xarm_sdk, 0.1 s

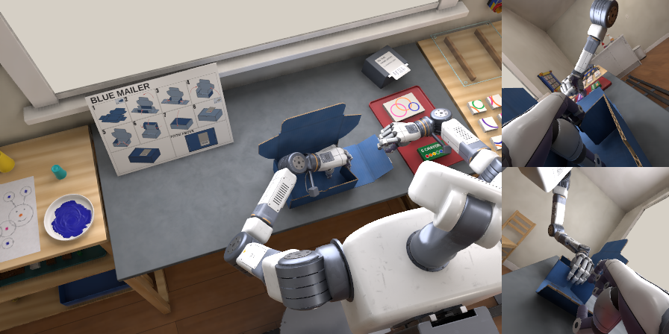R 496 -224 62, -6 74 -67, -6 67 74, 26, tips 16 20 105, 16 78 107, 6 44 74, -10 40 66, -21 39 60. L 473 -88 45, 4 -51 -86, -8 86 -51, 52, tips 15 12 123, 21 -54 126, 4 -54 125, -12 -55 122, -28 -49 110. Base. Camera -97 369 1349, 44 -11 -89, -24 -97 0
right.set_servo_cartesian([495.8, -224.3, 62.4, 132.2, 0.0, -175.3])
right.set_gripper_position(230)
right.move_thumb(15.6, 19.6, 105.5)
right.move_index(16.2, 77.6, 107.3)
right.move_middle(6.1, 43.7, 73.8)
right.move_ring(-9.6, 40.0, 66.4)
right.move_little(-21.4, 39.0, 60.0)
left.set_servo_cartesian([472.5, -88.1, 45.4, -149.2, -0.2, -174.7])
left.set_gripper_position(458)
left.move_thumb(15.4, 12.3, 123.0)
left.move_index(20.9, -54.5, 125.8)
left.move_middle(4.0, -54.2, 125.4)
left.move_ring(-12.4, -54.7, 121.6)
left.move_little(-27.7, -48.9, 110.3)
base.move(0.0, 0.0, 0.0)

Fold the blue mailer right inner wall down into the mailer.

right.set_servo_cartesian([496.4, -216.2, 68.7, 126.4, -0.1, -175.3])
right.set_gripper_position(244)
right.move_thumb(15.6, 17.6, 106.4)
right.move_index(15.9, 77.1, 106.9)
right.move_middle(6.1, 43.7, 74.1)
right.move_ring(-9.6, 40.0, 66.5)
right.move_little(-21.2, 39.1, 60.1)
left.set_servo_cartesian([471.8, -88.8, 36.6, -147.6, -0.4, -174.9])
left.set_gripper_position(428)
left.move_thumb(14.3, 9.7, 123.9)
left.move_index(20.9, -54.2, 125.7)
left.move_middle(3.6, -54.9, 124.9)
left.move_ring(-12.4, -55.1, 121.8)
left.move_little(-28.3, -49.3, 110.5)
base.move(0.0, -0.1, 0.0)
